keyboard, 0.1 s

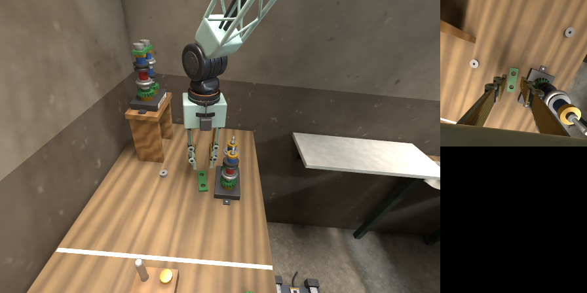R -22 479 516, 1 100 -1, 99 -1 17, 42. Base. Camera 566, 5 62 78, 100 -8 0

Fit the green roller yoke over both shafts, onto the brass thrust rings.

> f4 w1
